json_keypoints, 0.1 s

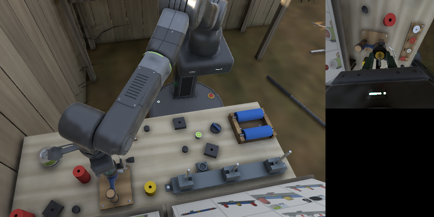R 631 -439 141, -1 0 -100, -96 -27 1, 35. Camera 868 -321 750, -55 9 -83, 14 99 1
{"arm": {"points": [631.8, -438.3, 261.1, 657.4, -431.3, 140.9, 604.6, -445.9, 141.3]}}

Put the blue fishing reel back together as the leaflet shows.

{"arm": {"points": [632.3, -438.2, 260.5, 650.2, -433.3, 140.4, 612.9, -443.6, 140.7]}}
